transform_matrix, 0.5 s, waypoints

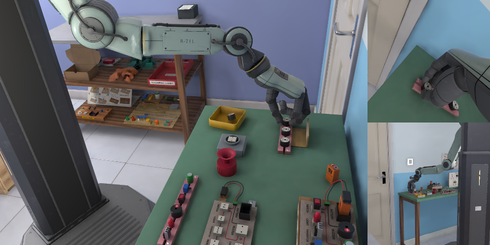R 551 428 30, 4 2 -100, 90 42 4, 14, tips 19 40 148, 31 72 150, 7 73 149, -13 49 77. Base. Camera 897 -296 529, -61 58 -53, 73 67 -10
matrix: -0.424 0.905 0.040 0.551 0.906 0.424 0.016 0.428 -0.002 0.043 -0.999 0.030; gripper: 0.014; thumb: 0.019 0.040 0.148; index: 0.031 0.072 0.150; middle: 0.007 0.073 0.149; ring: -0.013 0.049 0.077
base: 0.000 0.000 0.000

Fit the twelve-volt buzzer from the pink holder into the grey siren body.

matrix: -0.424 0.905 0.042 0.550 0.906 0.424 0.018 0.424 -0.001 0.046 -0.999 0.044; gripper: 0.000; thumb: 0.024 0.076 0.131; index: 0.027 0.052 0.142; middle: 0.007 0.055 0.140; ring: -0.013 0.049 0.072
